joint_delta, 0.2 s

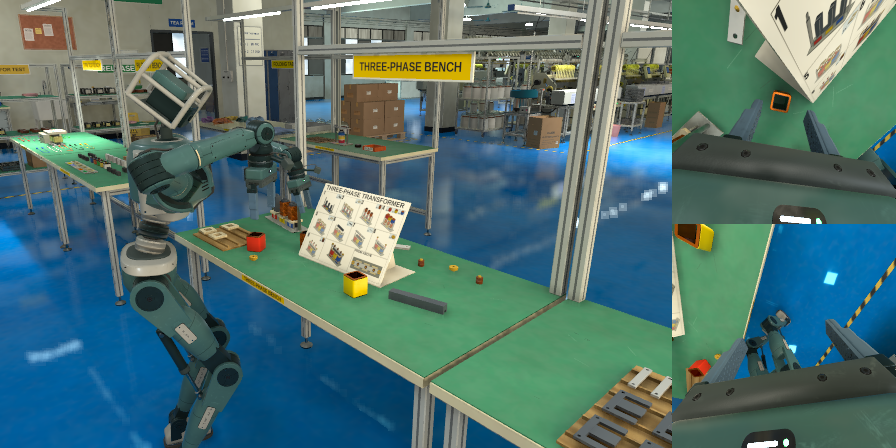R joints 49 115 -26 124 -61 101 -123, 247 -419 1124, 0 1 -100, -57 -82 -1, 110. L joints 98 31 -101 94 -90 68 -158, 520 81 966, 19 -17 -97, -66 -75 0, 59. Torso joints 395. Base. Camera -32 -1750 1506, 33 89 -30, 94 -35 0

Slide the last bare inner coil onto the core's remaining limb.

L468496485496470471507500 B500500500
